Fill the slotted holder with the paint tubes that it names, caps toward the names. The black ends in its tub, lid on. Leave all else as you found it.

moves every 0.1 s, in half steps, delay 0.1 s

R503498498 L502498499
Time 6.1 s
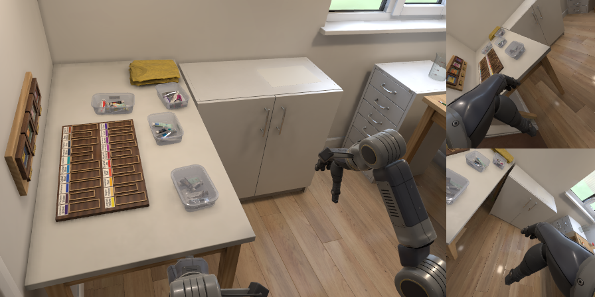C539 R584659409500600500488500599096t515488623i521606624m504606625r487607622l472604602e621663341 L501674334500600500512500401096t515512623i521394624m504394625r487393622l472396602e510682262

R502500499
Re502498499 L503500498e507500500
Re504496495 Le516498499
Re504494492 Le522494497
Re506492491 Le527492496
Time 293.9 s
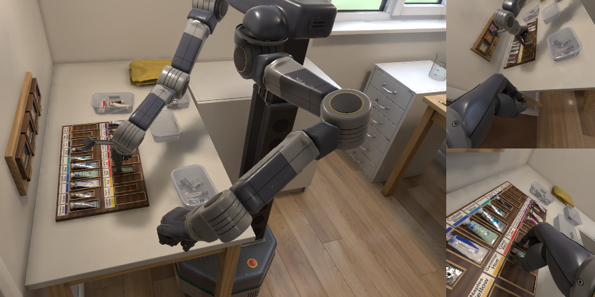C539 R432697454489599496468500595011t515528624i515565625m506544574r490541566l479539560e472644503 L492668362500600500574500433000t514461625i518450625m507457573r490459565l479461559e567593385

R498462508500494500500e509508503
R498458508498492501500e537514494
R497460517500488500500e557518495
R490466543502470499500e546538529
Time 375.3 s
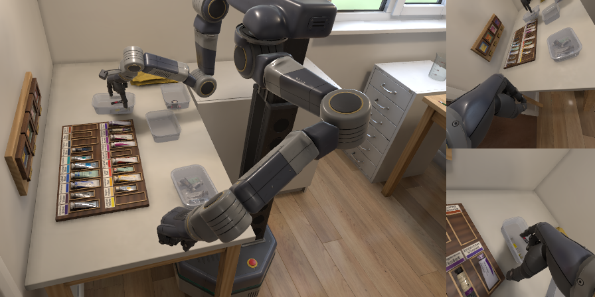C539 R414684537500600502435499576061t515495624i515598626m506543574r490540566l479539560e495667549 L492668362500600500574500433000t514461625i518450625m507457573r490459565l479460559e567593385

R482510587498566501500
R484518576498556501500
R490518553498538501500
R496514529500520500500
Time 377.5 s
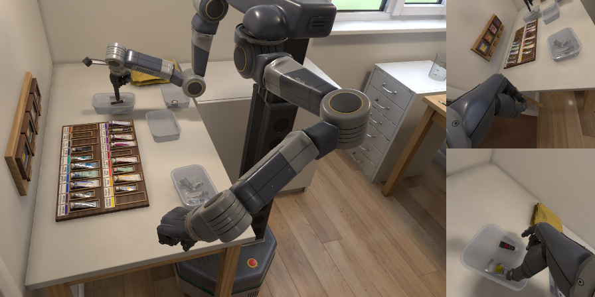C539 R410688556500600499481501598061t515495624i515599626m506543574r490540566l479539560e486666546 L492668362500600500574500433000t514461625i518450625m507457573r490459565l479460559e567593385

R503526505492500498500 Li500497500
R502540503
R501546502
R501546502498500501500
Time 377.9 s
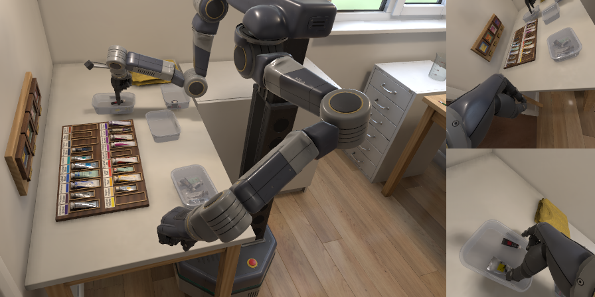C539 R410696557501600494481506598063t515494624i515600626m506543574r490540566l479539560e489667547 L492668362500600500574500433000t514461624i518450625m507457573r490459565l479460559e567593385

R501532502
R501516502
R501506502
Ri500499500
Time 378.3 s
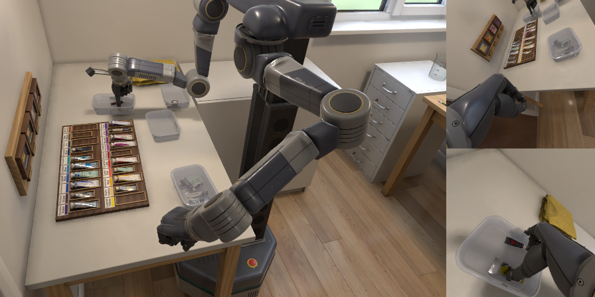C539 R410700557500600494481506598063t515494624i515600626m506543574r490540566l479539560e490667547 L492668362500600500574500433000t514461624i518450625m507457573r490459565l479460559e567593385

hold
Rt500502500i500498499
Rt500506501i500498501r500500499l500500499 Li499498500
Rt500509501i500495501m500500497r500500497l501500497
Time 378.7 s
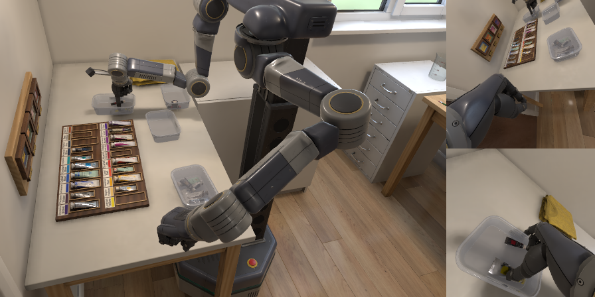C539 R410700557500600494481506598059t515496624i515598626m506543574r490540566l478539560e490667547 L492668362500600500574500433000t514461624i518450625m507457573r490459565l479460559e567593385

R501502504t500509501i500493501
R500502507t500505501i500494501m500500497r500500497l501500497 Li500498500
R500502507t500503500i500499499m500500497r500500497l500500497
R502502506t500501500i500503499m500500497r500500497
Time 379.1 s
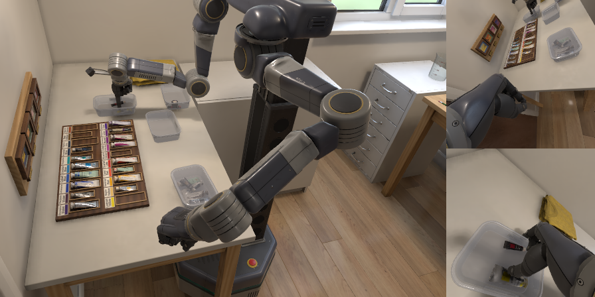C539 R410700557500600494481506598046t515504625i515588628m506543570r490540562l479539556e490667547 L492668362500600500574500433000t514461624i518450625m507457573r490459565l479460559e567593385

R502502506t500501500i500503499m500500497r500500497l500501498
R500502507t500501500m500500497r500501498l500501498
R500502507r500501498
R500502507i500504499m500501498l500501499
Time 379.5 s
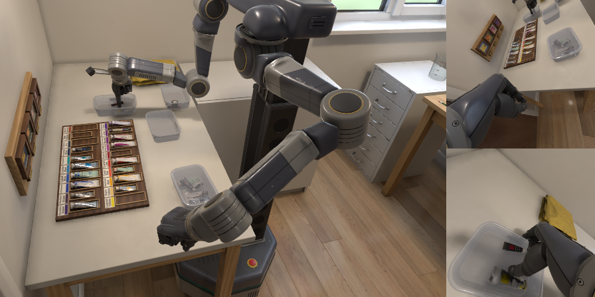C539 R410700558500600494481506598045t515506625i515587628m506543567r490540559l479540554e490667547 L492668362500600500574500433000t514461624i518450625m507457573r490459565l479460559e567593385

Rr499501499l500501499
Rt500498500i500506499m500501499
R501496504t500499500i500505499r500501499
R500488507t499500500i500504499r500501499
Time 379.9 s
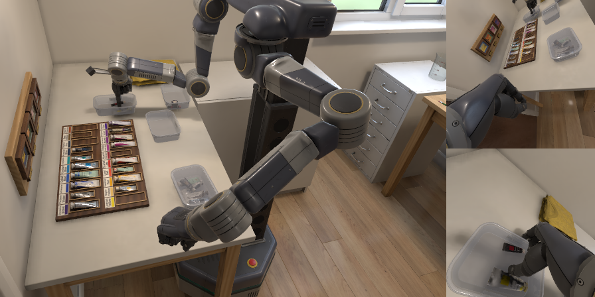C539 R410700559501600494481506598046t515505625i515588628m506544565r490541558l478541552e490667547 L492668362500600500574500433000t514461624i518450625m507457573r490459565l479460559e567593385

R500468507t500501500
R502452506i500503499
R501464504t500494499i500512497m500499510r500498509l501498507
Ri500511497
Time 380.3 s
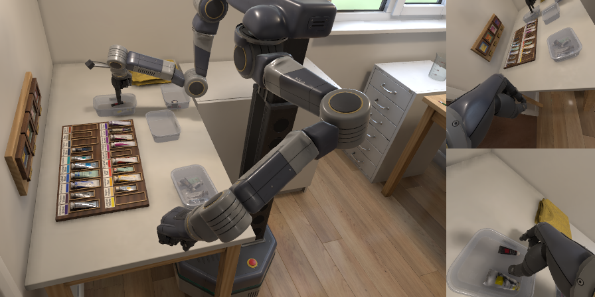C539 R410693560500600494481506598046t515505625i515588628m506544567r490541559l479540554e488667547 L492668362500600500574500433000t514461624i518450625m507457573r490459565l479460559e567593385

R501498502r500499507
Rl500500502
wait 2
Rt500502500i500507498
Rt500506501i500502500m500500498r500500498l500500498
Rt501507501i500501500m500500497r500500497l501500497
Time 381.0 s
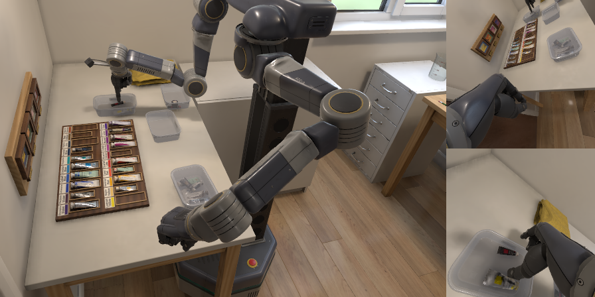C539 R410693560501600494481506598053t515501624i515594627m506543575r490540566l479539560e488667547 L492668362500600500574500433000t514461624i518450625m507457573r490459565l479460559e567593385

Ri500499500m500500497r500500497
Rt500503500m500500497r500500497l501501497
R501494502t500502499i500501498m500500502r500500502l500500503
R501486502t500506499i500495498m500500503r500500503l500500503
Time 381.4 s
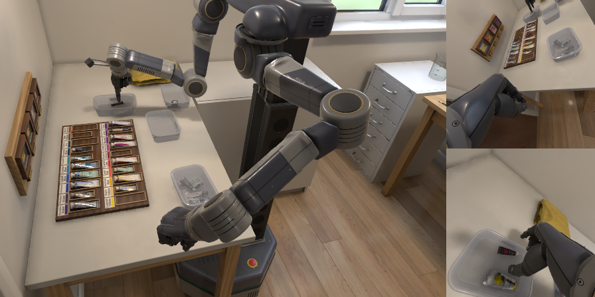C539 R410693560501600494481506598047t515507625i515593627m506543571r490540563l479540556e488667547 L492668362500600500574500433000t514461624i518450625m507457573r490459565l479460559e567593385

R510472493t500508499i500494498
R524458479499504498500t499510500i499490500l500500501
R532466469497506499500t499510500i499487500
R534492468497506499500t500509500i500487500
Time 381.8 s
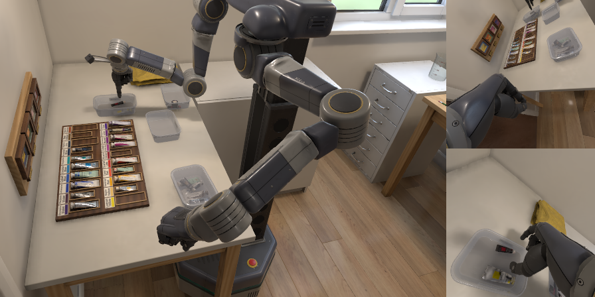C539 R413686556501600493483507598033t515516624i515585625m506543574r490540566l479539559e487667546 L492668362500600500574500433000t514461624i518450625m507457573r490459565l479460559e567593385

R528512477t500508500i500488500
R514514488t500498500i500498500
R503510498t501503499i501494499m500500499r500500499l500500499
Rt500503500i500495500m500500501r500500501l501500500
